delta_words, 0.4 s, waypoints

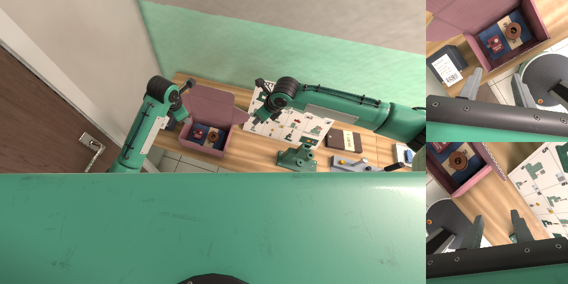R 195 629 411, -12 98 18, 72 -4 70, 45. L -118 611 410, 15 97 21, 52 10 -85, 49. Base. Camera 1695, 0 90 43, 100 0 0

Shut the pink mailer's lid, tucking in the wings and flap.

R left 22 up 9 away 47 tipnear 3 ccw 16 tipright 3 L right 52 up 53 away 97 tipnear 2 cw 25 tipleft 6 B500500500
